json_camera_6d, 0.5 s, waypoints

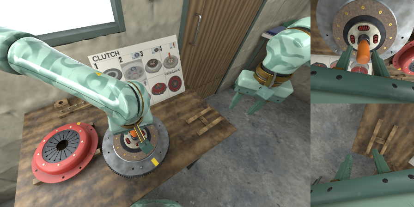R 286 14 410, 0 64 77, -90 -33 28, 46. L -74 87 426, -8 44 90, -95 23 -20, 44. Base. Head 0 50. Camera 516, 0 -64 -77
{"right": {"position": [0.286, 0.014, 0.410], "rotation": [-0.435, 0.691, -0.578, -0.900, -0.331, 0.282], "gripper": 0.046}, "left": {"position": [-0.074, 0.087, 0.426], "rotation": [0.298, 0.869, -0.394, -0.951, 0.235, -0.202], "gripper": 0.044}, "base": [0.000, 0.000, 0.000], "head": [-0.001, 0.873]}

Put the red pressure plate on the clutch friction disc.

{"right": {"position": [0.286, 0.014, 0.410], "rotation": [-0.435, 0.691, -0.577, -0.900, -0.331, 0.282], "gripper": 0.046}, "left": {"position": [-0.116, 0.044, 0.387], "rotation": [0.303, 0.837, -0.455, -0.951, 0.234, -0.202], "gripper": 0.044}, "base": [0.000, 0.000, 0.000], "head": [-0.001, 0.873]}
